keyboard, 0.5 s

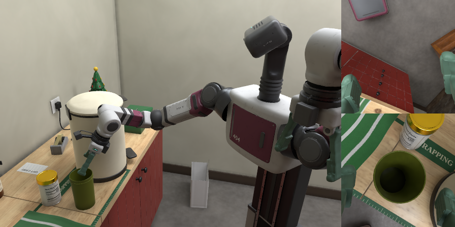R -328 641 917, -53 85 -4, -8 0 100, 100. L 265 305 459, 0 100 0, 51 0 -86, 100. Camera 1757, 0 42 91, 100 -1 0

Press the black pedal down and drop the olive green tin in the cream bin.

R> a1 f8 w24 e8 x40
